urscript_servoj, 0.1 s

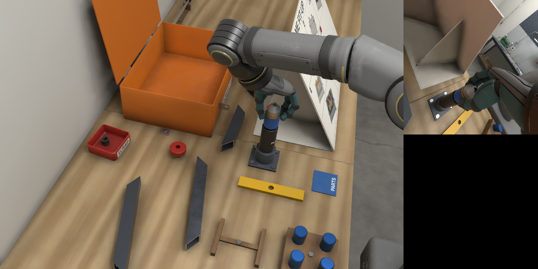R joints 34 34 18 71 -34 105 139, 411 -239 1003, 0 0 -100, -92 -40 0, 29, tips 14 18 105, 21 60 106, 6 60 106. Torso joints 507. Base. Camera 389 435 1608, 17 -68 -71, -96 -27 3
servoj([0.5977, 0.5899, 0.3096, 1.2327, -0.5937, 1.8385, 2.4235])
rq_move(162)
set_thumb([0.014, 0.018, 0.105])
set_index([0.021, 0.060, 0.106])
set_middle([0.006, 0.060, 0.106])
set_torso([0.507])
set_base([0.000, 0.000, 0.0000])

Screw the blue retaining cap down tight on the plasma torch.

servoj([0.6409, 0.3833, 0.3669, 1.5405, -0.7319, 1.5310, 2.0750])
rq_move(131)
set_thumb([0.013, 0.014, 0.105])
set_index([0.020, 0.066, 0.106])
set_middle([0.006, 0.065, 0.106])
set_base([0.000, 0.000, -0.0001])
